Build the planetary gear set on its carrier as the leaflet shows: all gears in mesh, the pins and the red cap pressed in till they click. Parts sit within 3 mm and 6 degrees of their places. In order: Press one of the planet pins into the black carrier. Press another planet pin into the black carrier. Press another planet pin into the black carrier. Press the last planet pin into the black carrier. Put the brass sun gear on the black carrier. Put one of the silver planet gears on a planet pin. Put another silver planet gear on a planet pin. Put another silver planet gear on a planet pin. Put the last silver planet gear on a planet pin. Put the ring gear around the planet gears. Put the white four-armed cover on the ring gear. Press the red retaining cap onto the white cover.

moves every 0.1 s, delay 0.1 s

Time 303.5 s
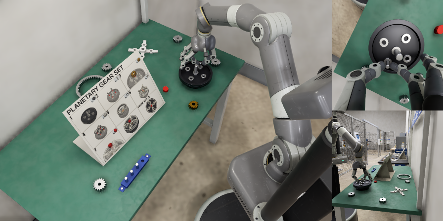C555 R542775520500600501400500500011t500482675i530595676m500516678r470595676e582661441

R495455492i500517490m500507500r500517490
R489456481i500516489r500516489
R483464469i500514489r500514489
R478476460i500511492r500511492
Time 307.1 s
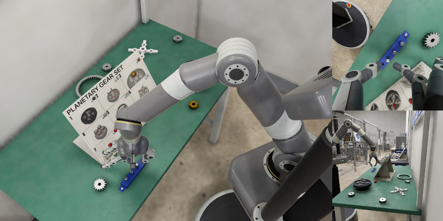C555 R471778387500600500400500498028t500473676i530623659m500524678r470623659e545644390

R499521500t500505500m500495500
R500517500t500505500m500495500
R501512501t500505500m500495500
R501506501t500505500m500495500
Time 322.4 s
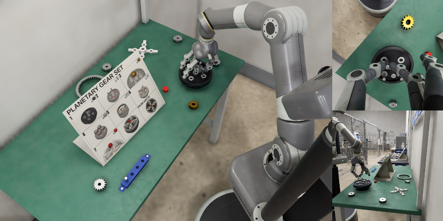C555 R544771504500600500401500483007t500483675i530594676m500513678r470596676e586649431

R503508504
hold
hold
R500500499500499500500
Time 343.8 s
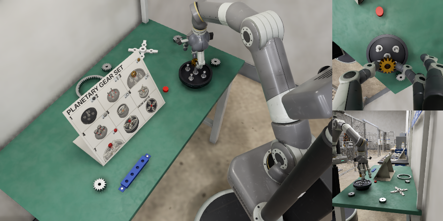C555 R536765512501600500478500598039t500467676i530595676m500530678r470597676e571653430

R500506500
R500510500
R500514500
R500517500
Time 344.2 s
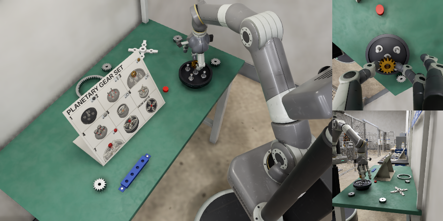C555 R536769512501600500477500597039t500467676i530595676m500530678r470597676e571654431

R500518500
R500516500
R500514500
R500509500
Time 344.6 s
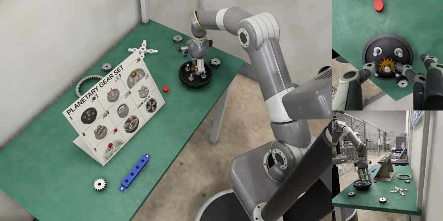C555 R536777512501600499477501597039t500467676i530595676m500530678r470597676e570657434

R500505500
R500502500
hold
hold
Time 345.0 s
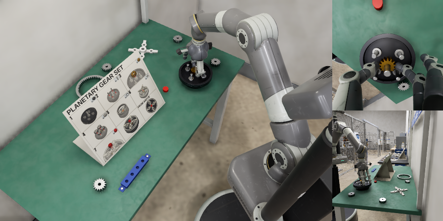C555 R536780512501600500477500597039t500467676i530595676m500530678r470597676e569659435

Rt500506499m500490498
R500499501t500499500m500499500
Rt500499500m500501500
R500497500t500498500m500503500
R500489500t500497500m500504500
R501480500501499501500t500493500i500508496m500508500r500508496
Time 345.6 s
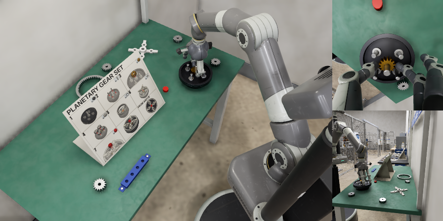C555 R536779512501600500477500597044t500464676i530595676m500532678r470597676e570658435

R504470503500496501500t500487500i500519490m500513500r500516491
R509465508500492500500t500489500i500520488r500516490
R519476518500488500500i500518488r500511492
R528493527499486500500i500512491r500505496
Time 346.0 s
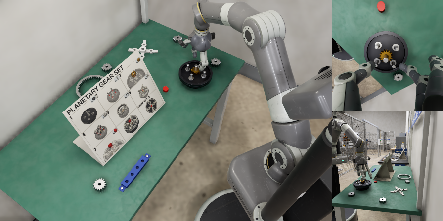C555 R539766515500600501468499595067t500453676i530614666m500544678r470612667e573654432

R532509532499485500500t500499500i500508494r500506495
R532517532500485500500r500507494
R531521529500485500500i500502498r500505496
R529522528500485500500r500506495
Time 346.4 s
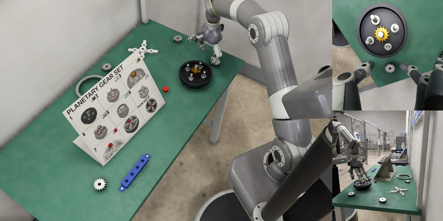C555 R553770528500600500447500585070t500452676i530623658m500545678r470613667e580660440

R526523525501487500500r500506495
R521522520501490500500i500503497
R513518513501494500500
R506514507r500512490
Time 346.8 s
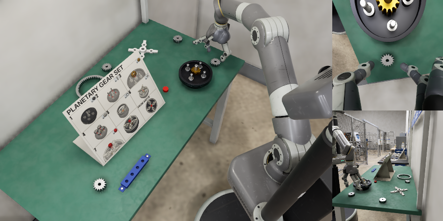C555 R563779538500600500433500574070t500452676i530622659m500545678r470614666e585671449

R502507503
Rr500509492
Rr500503497
hold
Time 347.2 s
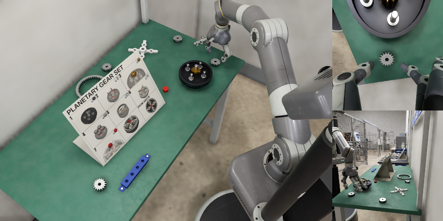C555 R564782539500600500432500574070t500452676i530622659m500545678r470624658e586674451

R500501499t500504500i500502498m500496500
R500507499t500505500m500495500
R500513499t500505500m500495500
R500519499t500505500m500495500
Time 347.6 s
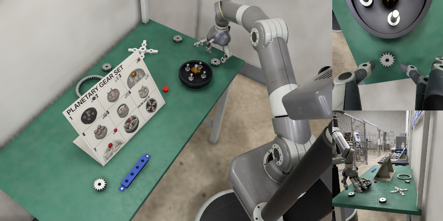C555 R564784539500600500432500574063t500455676i530622660m500542678r470622660e586674451

R500520500t500505500m500495500
R500517500t500505500m500494500
R500513500t500506500m500494500
R500506500t500506500m500494500
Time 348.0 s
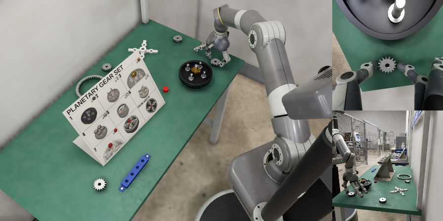C555 R564792539500600500432500574052t500460676i530621660m500536678r470622660e585678453

Rt500506500m500494500
R500500500t500503499m500495499r500503497
Rt500507498i500500499m500488497r500500499
Rt500512496i500496503m500482494r500496503
Ri500493505m500481494r500493505
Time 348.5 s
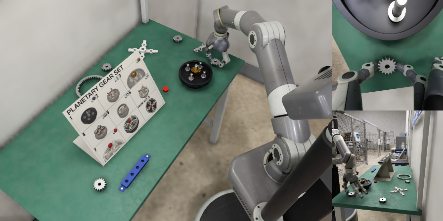C555 R564793539500600500432500574047t500463676i530620661m500533679r470620661e585679453

Rt500513497i500494504m500481495r500494504
Ri500497502m500481495r500497502
R500498500i500499500r500499500
R500491500
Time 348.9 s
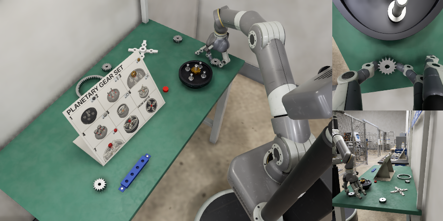C555 R564793539500600500432500574045t500464676i530607671m500532678r470607671e585679453

R498481499499499499500
R493470494500497499500
R486464489500496500500
R479463483500495500500
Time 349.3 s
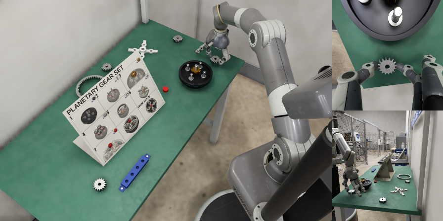C555 R563786538500600500431500572045t500464676i530602674m500533678r470602674e585675451

R474466480499494500500
R471470477499494500500
R471474476499494500500
R473483478500495499500
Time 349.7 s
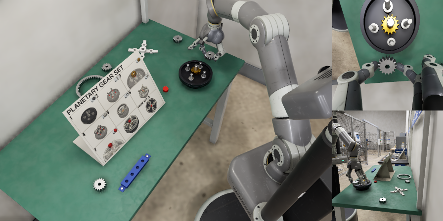C555 R552772529500600500425500566045t500464676i530602674m500533678r470602674e582664443

R476493481500496499500
R485504488
R494509495499499500500
R500508499
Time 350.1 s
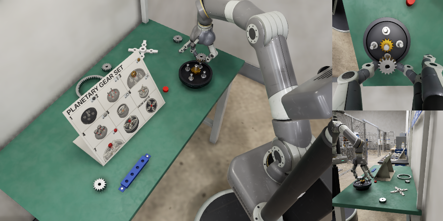C555 R542768521501600500421500561045t500464676i530602674m500533678r470602674e578659438

hold
hold
hold
R501501501
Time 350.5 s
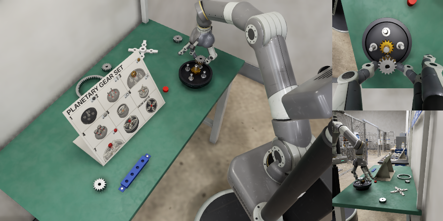C555 R542770521501600500421501561045t500464676i530602674m500533678r470602674e577660439

R501504501
R500505500
R500505500
R500506499
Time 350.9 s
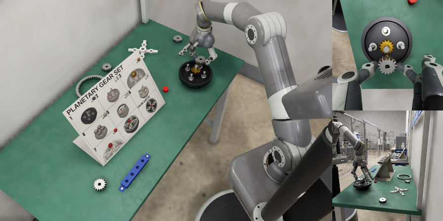C555 R542772521501600500421501561045t500464676i530602674m500533678r470602674e577661440

R500507499
R500508500
R500508500
R500508500
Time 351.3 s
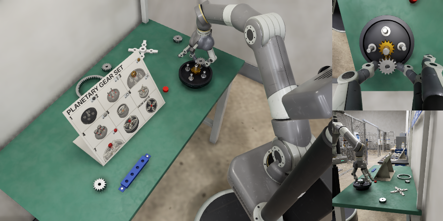C555 R542775521501600499421501561045t500464676i530602674m500532678r470602674e577662441

R500508500
R500507500
R500505500
R500502500
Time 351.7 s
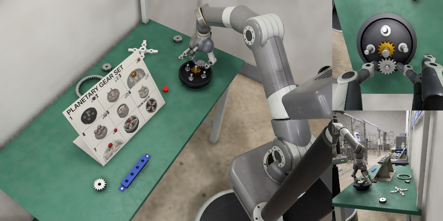C555 R542779521501600499421501561045t500464676i530602674m500532678r470602674e577664442

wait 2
Rt500506499i500503498m500490498r500503498
Rt500499500i500501500m500499500r500501500
R500498500t500499500m500501500
R500496500t500498500m500503500
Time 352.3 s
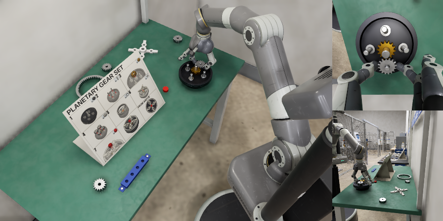C555 R542780521501600500421501561047t500463676i530602674m500533679r470601674e577664442

R501488500500500501500t500497500m500504500
R500478498501500501500t500492500i500506496m500508500r500506496
R497471488t500491500i500513491m500511500r500513491
R492469475i500516488r500516489
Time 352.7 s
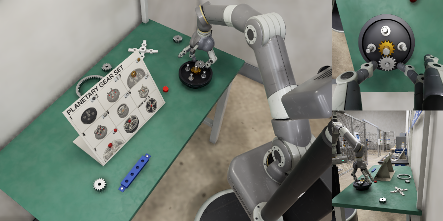C555 R542774521500600500421500561055t500459676i530604673m500538679r470604673e578661440

R487476463499499500500i500514489r500514489
R485485455499498500500i500510492r500509493e503473473
R483492451i500506495
R483495451500498500500r500505496
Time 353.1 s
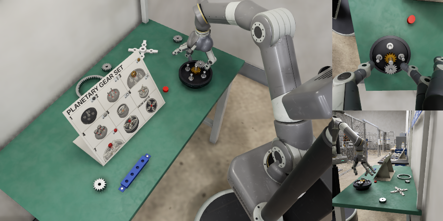C555 R537764506499600501420499560070t500453676i530622660m500546679r470619662e579649429

R480496451499498500500r500503497
R479496453499498499500i500502498r500502498
R476496454499498499500i500503497r500502498
R475496454499498500500r500504496
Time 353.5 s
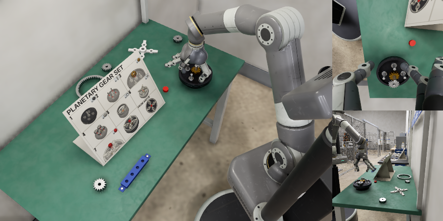C555 R529762485500600501418499558071t500452676i530622659m500546679r470622660e578640417

R474496454499498500500
R474496456500498500500i500504496
R473496456500498500500
R472495456499498500500
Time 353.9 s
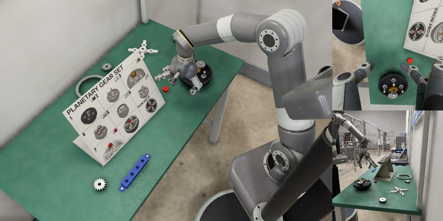C555 R517760465500600501417499555071t500452676i530622659m500546679r470622659e575635407

R472495456499498500500
R472496457499498500500
R472496456499497500500
R471496457
